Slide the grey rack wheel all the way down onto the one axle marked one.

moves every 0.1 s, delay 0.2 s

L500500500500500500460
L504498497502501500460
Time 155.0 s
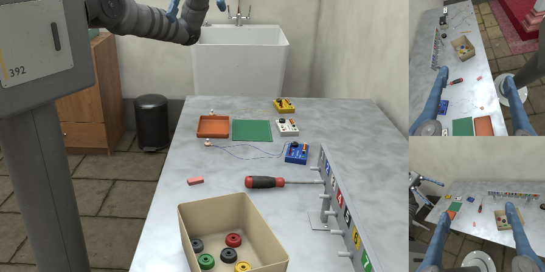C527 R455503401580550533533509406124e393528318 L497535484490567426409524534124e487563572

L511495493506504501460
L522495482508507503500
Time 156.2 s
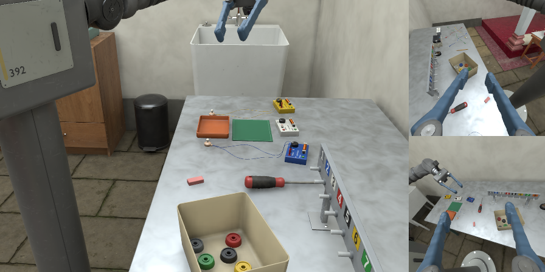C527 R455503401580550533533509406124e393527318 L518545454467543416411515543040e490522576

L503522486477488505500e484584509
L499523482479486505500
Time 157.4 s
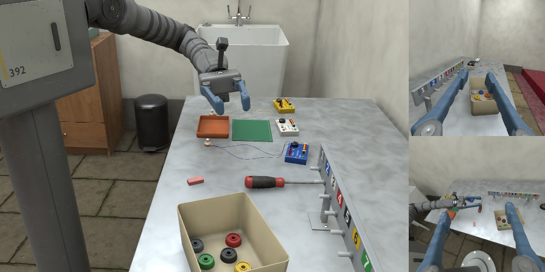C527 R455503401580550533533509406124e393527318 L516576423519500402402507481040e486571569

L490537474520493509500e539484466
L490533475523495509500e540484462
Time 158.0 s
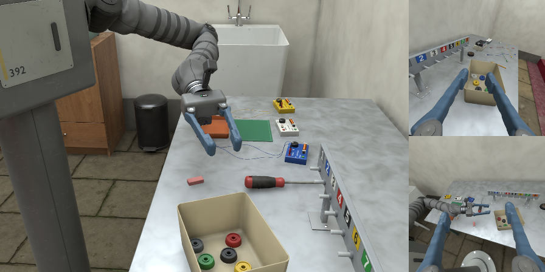C527 R455503401580550533533509406124e393527318 L512590411529529409405501469040e501567555

L491515483526500507500
L492514484526500507500
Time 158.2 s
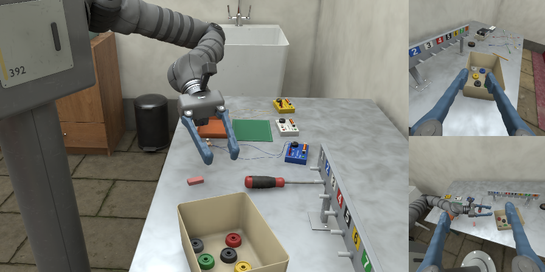C527 R455503401580550533533509406124e393527318 L511594407528546416405502469040e509564543

L492513485526500507500
L493512486525501507500
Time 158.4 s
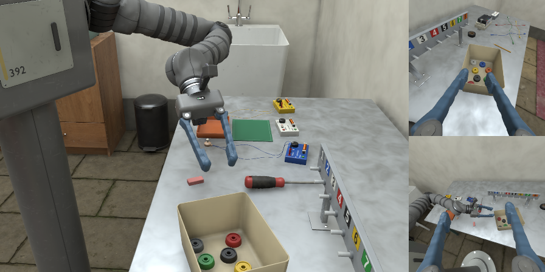C527 R455503401580550533533509406124e393527318 L509596404527555421405502469040e512563539

L493510487525501507500
L493509487525500506500
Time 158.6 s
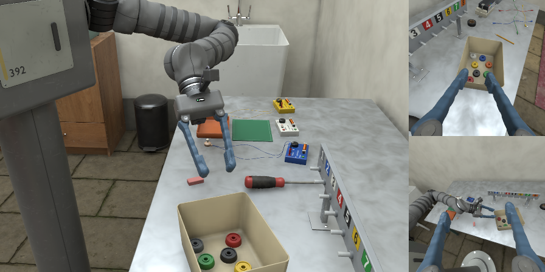C527 R455503401580550533533509406124e393527318 L508599401524569432405503470040e518558525

L492509488525500506500
L492508488525500506500
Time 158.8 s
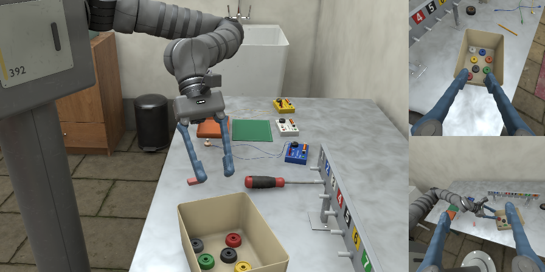C527 R455503401580550533533509406124e393527318 L507600399521579442405504470040e520554516

L492507489526499505500
L492506489525499505500
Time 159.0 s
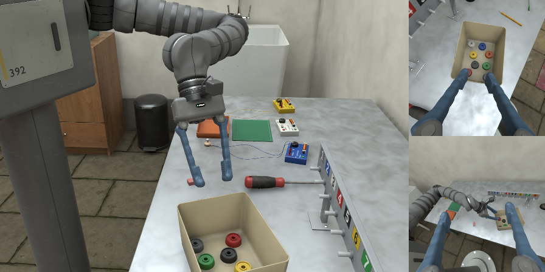C527 R455503401580550533533509406124e393527318 L506602397518587453404505471040e522550506

L492505491522499504500
L493504493518499503500
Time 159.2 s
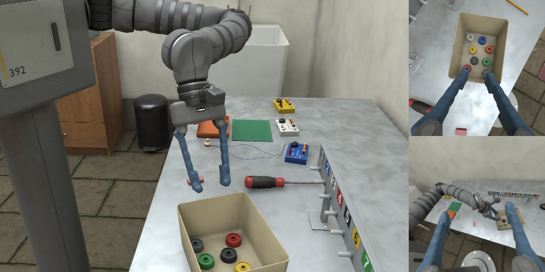C527 R455503401580550533533509406124e393527318 L505603395516593466404506471040e522545496

L495502496512499502500
hold
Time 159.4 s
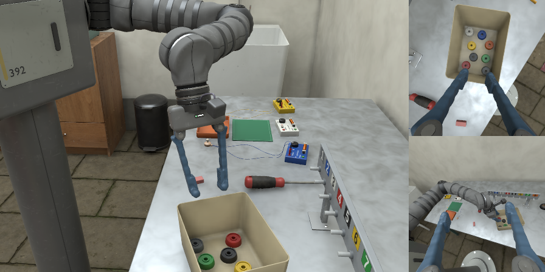C527 R455503401580550533533509406124e393527318 L503604394514596477404507472040e521542488

hold
hold
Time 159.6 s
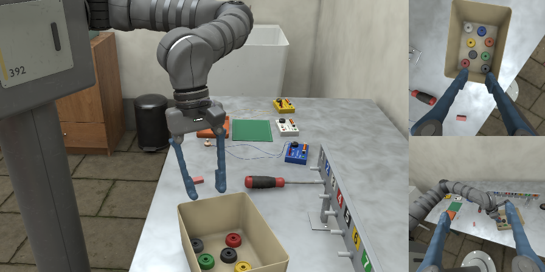C527 R455503401580550533533509406124e393528318 L503604394514597482404508471040e521540485

hold
L501509499
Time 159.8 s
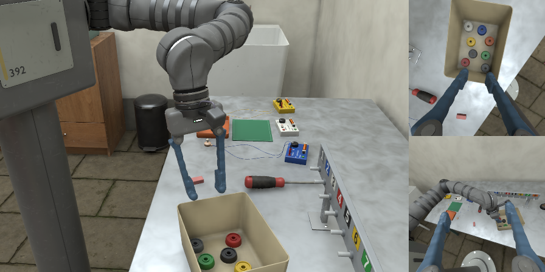C527 R455503401580550533533509406124e393528318 L503604394513598482405508471040e521540484

L501519498
L502534496
L502545494
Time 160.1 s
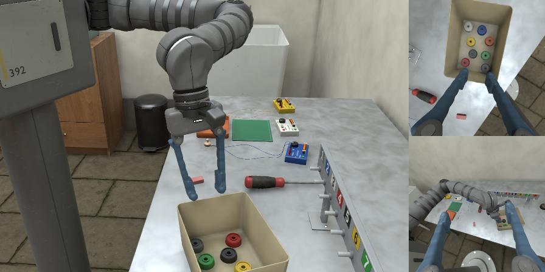C527 R455503401580550533533509406124e393528318 L503604394513597482405508471040e521540484

L503553493
L502555493
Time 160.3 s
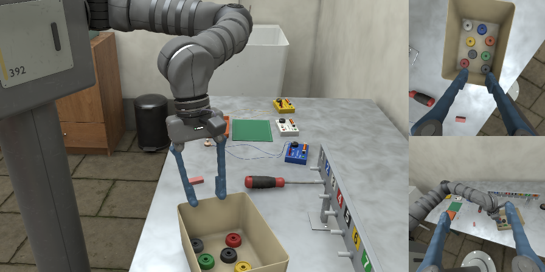C527 R455503401580550533533509406124e393528318 L503609393513598482405508471040e520543484

L502547494
L501535495
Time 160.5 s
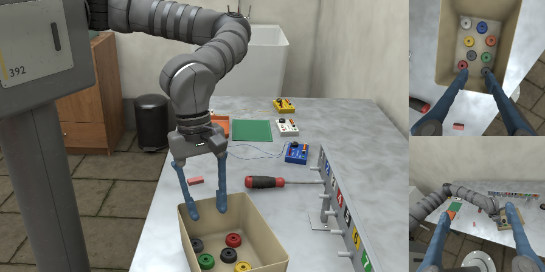C527 R455503401580550533533509406124e393528318 L504619391513598483405508471040e518552482

L501522497
L501514498
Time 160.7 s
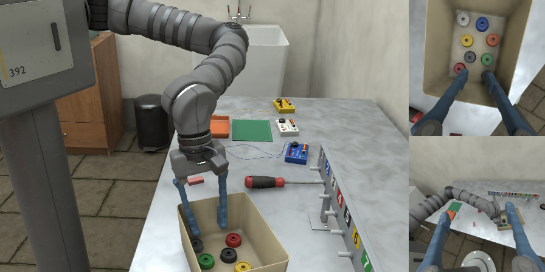C527 R455503401580550533533509406124e393528318 L504626391513598483405508471040e518554482

L502508500
L505504501500501499500
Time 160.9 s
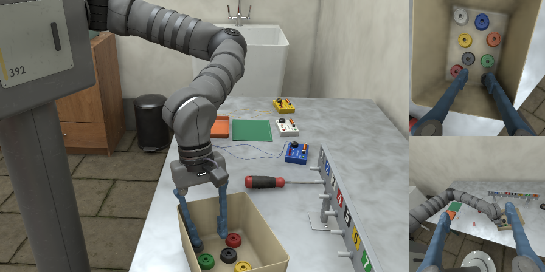C527 R455503401580550533533509406124e393528318 L504630390513598483405508471040e517557481

L510502503501501497500
L515502505501500496500
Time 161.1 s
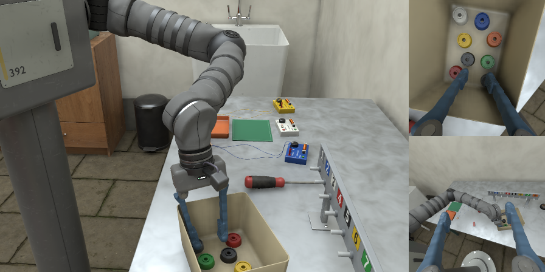C527 R455503401580550533533509406124e393528318 L504631390513598482405508471039e517558481

L516502505502500495500
L514502505
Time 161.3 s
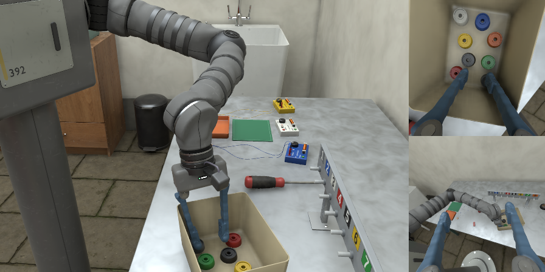C527 R455503401580550533533509406124e393528318 L505631390514597482404508472040e517558482

L509498504501500496500
L504495503501500498500
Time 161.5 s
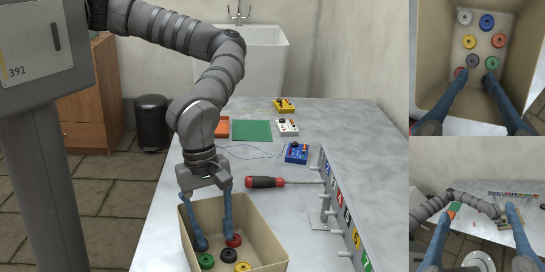C527 R455503401580550533533509406124e393528318 L508631391516597483405510472040e517557482

L493495500499500503500
L484496496497500509500
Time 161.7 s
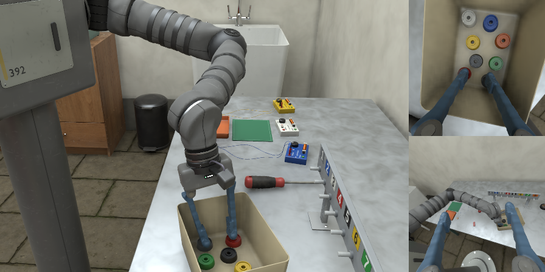C527 R455503401580550533533509406124e393528318 L510631391518597484405513472040e517557483

L480500495497500511500
L482503495497500510500
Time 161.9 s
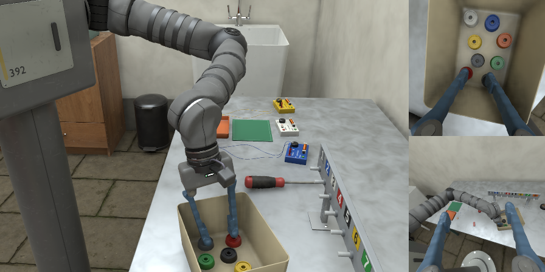C527 R455503401580550533533509406124e393528318 L508630391516597483405511472040e517557483

L488507496
L494511497
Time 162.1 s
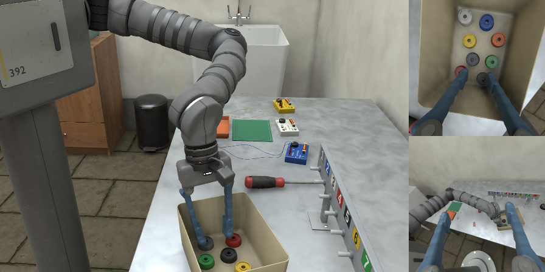C527 R455503401580550533533509406124e393528318 L505630391510598481404505472040e517558484

L498511498
L499510498
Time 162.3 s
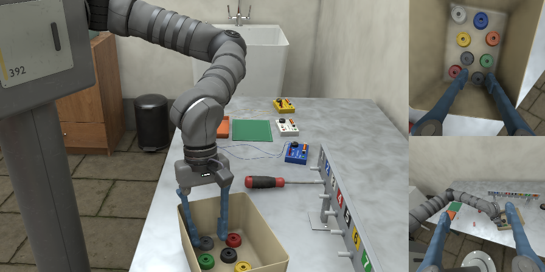C527 R455503401580550533533509406124e393528318 L503631390507598480404501472040e517558484

hold
hold
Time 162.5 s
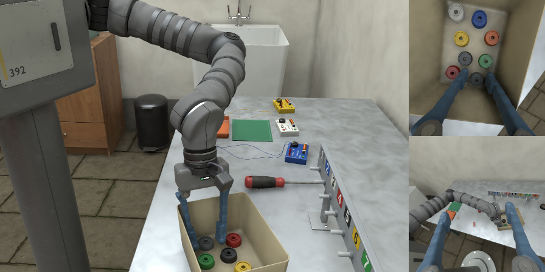C527 R455503401580550533533509406124e393528318 L503633390506598480404500472040e516560484

L500501500
hold
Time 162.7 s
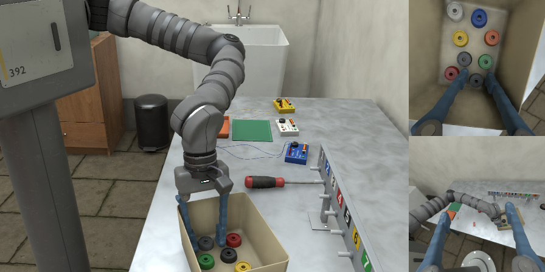C527 R455503401580550533533509406124e393528318 L503634389506598480404500472040e516561483

hold
L500500500500500501461
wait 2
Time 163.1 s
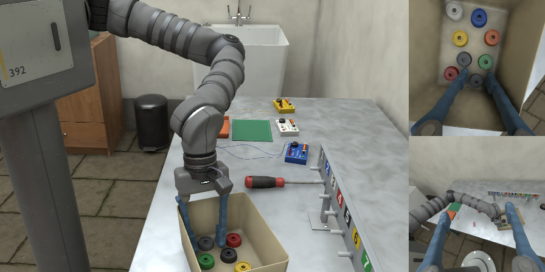C527 R455503401580550533533509406124e393528318 L503634389506598480404500472040e516561484

hold
hold
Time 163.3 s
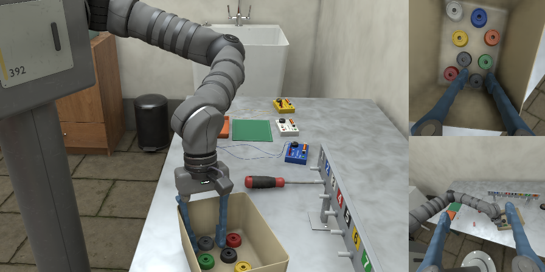C527 R455503401580550533533509406124e393528318 L503634389506598480404500472040e516561484

hold
hold
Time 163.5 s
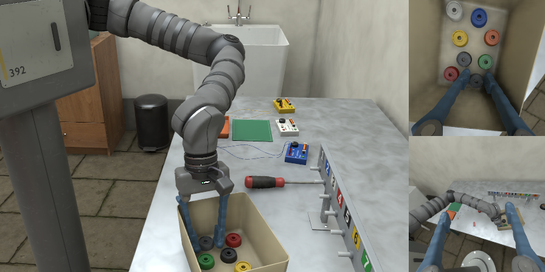C527 R455503401580550533533509406124e393528318 L503634389505598480404500472031e516561484

hold
L500494500
L500485500
L499466503
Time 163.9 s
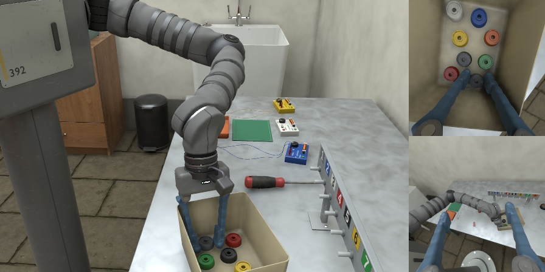C527 R455503401580550533533509406124e393528318 L503634389505598480404500472031e516561484

L498449507
L497437510
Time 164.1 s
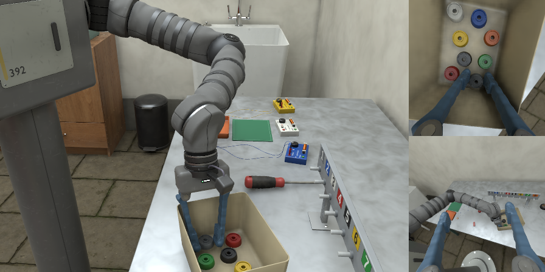C527 R455503401580550533533509406124e393528318 L503632389505598480404500472031e517558484

L498434511500500499500
L499443510500501494500
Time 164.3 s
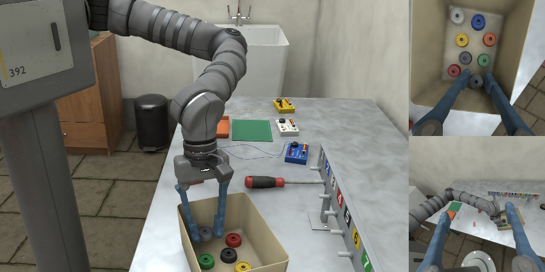C527 R455503401580550533533509406124e393528318 L502623391506598479404500472031e519552485

L502455509499503489500
L506469509498505483500
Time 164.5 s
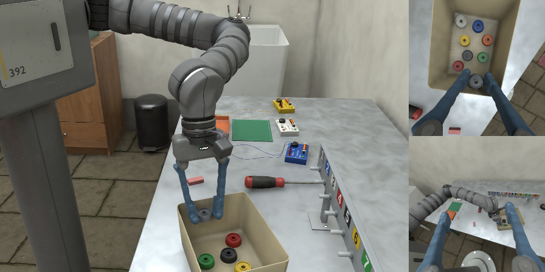C527 R455503401580550533533509406124e393528318 L502612392507598479404500472031e521546487

L511479508497506480500
L515485509497507477500
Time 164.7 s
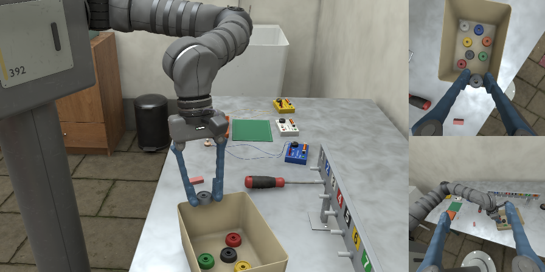C527 R455503401580550533533509406124e393528318 L502605394513597478404507474031e521541487

L519488510497507476500
L522491511498506476500
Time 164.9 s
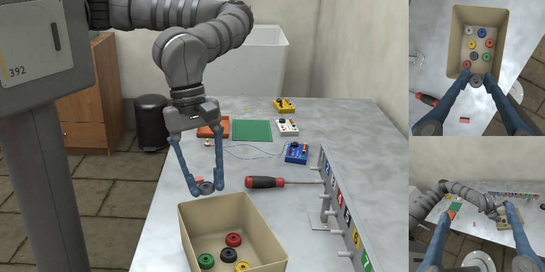C527 R455503401580550533533509406124e393528318 L504602395523594476404517477031e522539488

L525493512498506476500
L527495513499505476500
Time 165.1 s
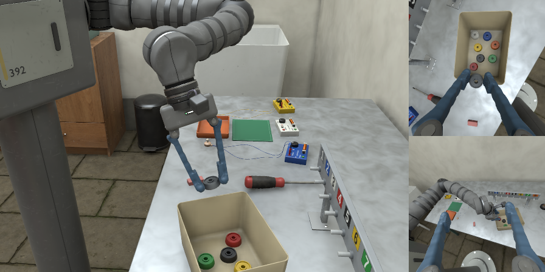C527 R455503401580550533533509406124e393528318 L507600397535590473407530480031e522538490

L529496514500505475500
L531498514500505475500
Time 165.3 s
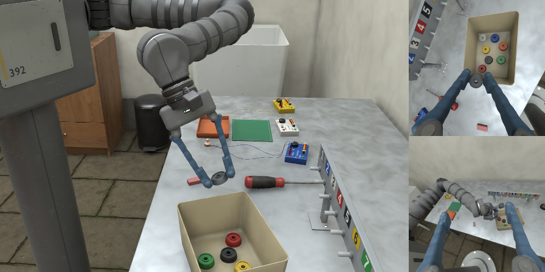C527 R455503401580550533533509406124e393528318 L512599399545584471411542483031e522538491

L532499515501505475500
L533501515501504475500
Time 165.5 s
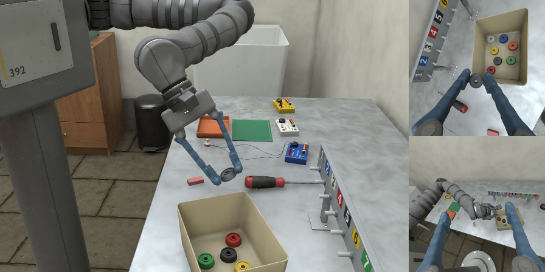C527 R455503401580550533533509406124e393528318 L516598401556577469417554485031e522539493

L534502515501503475500
L535503515502502475500
